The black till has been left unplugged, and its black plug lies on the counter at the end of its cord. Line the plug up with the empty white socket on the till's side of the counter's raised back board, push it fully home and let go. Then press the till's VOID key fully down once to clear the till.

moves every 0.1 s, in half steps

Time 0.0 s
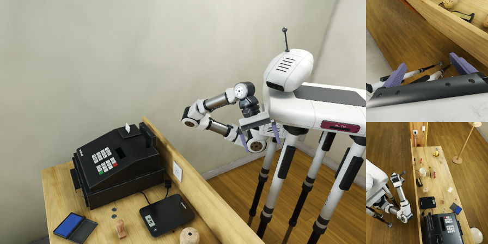C529 R583632435533578448410543506110e518644516

hold
R500498500
R500490500498498500500
R502476498496494499500
R504460497493488497500
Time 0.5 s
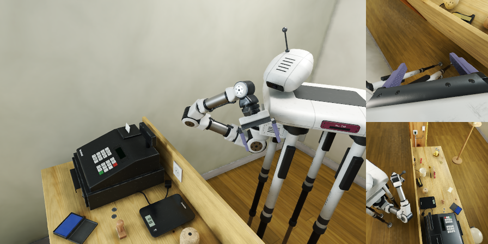C529 R583630435535578447410543504110e518643516

R504444499489484496500
R504428501487480496500
R505412503483476495500
R505398507480470494500
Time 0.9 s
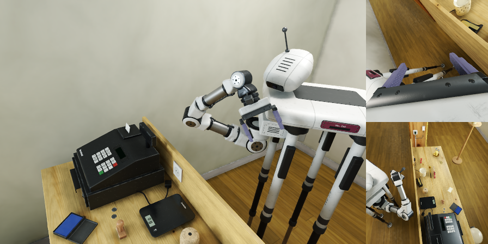C529 R584615435544572446412545487110e519640511

R503388514476466491500
R500380520471460489500
R497374527469456488500
R493370536467454486500
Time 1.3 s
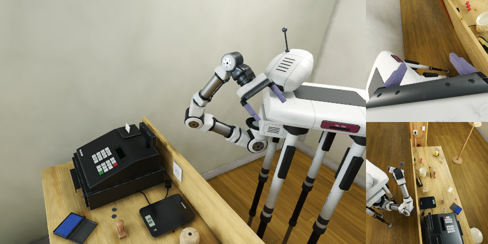C529 R584591439564557448423546456110e521636501

R486370544462452485500e517482442
R477374549458450482500e520480437
R465380552455446480500
R456388554453446477500
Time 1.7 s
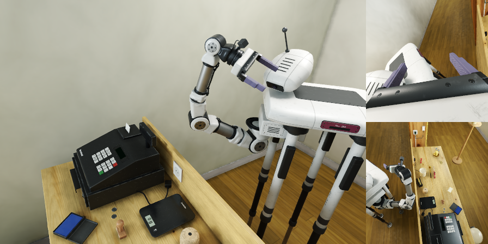C529 R579565448586535462450535421110e525632489

R447396553452446473500
R438410547451446471500
R431424540451448469500
R424438529452450465500
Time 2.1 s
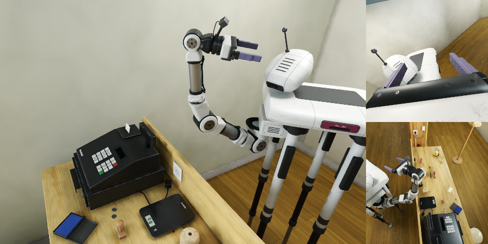C529 R566546458599507490490509401110e532627478

R423450522456454464500
R422462509458458462500
R429474500462460461500
R433484489466464462500
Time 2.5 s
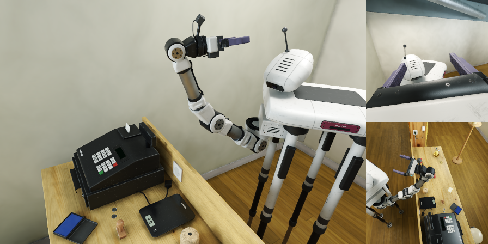C529 R550538460596482522518478404110e539623470

R439492482470468463500
R449496480475472466500
R457502478480476469500
R465504478483482475500
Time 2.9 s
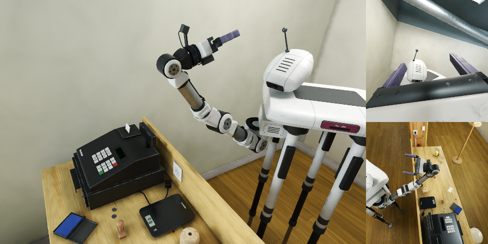C529 R539537455582466546528455415110e544620465

R473504479487486478500
R483502485491490485500
R490504490494494491500e507498493
R497500496
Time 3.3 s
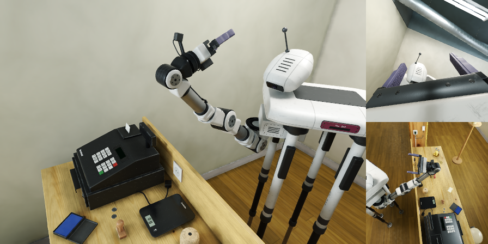C529 R535538452574460554528445421110e547618464

hold
hold
R500500502500500500500
hold
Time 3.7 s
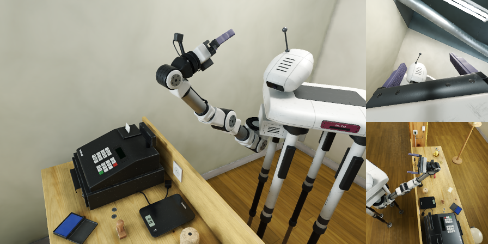C529 R535538452574460554528445421110e547617464

R499500504498498498460
R498498519491494496460
R494496534482490493460
R491496547475484489500
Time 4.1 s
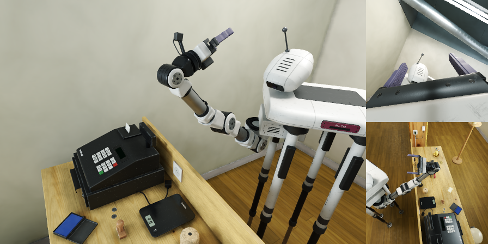C529 R534538455571462560529439426099e547619462

R489498559469480488464
R483504558469480486500
R479506559468480484500
R475512558468480484500
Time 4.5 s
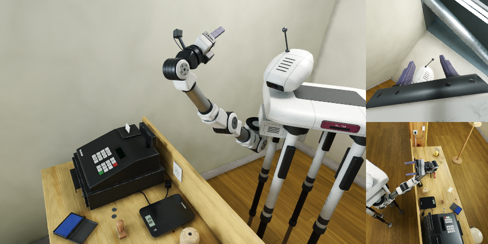C529 R531538467558470576531422446063e549619460

R472516555468480484500
R470520553468478484500
R465524552470478482500
R463528548470478482500
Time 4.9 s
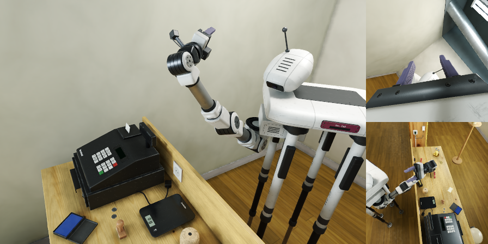C529 R525541478543482589526409469063e551619458

R460534545470478482500
R459538541470478482500
R458542537472478481500
R456546533472478481500
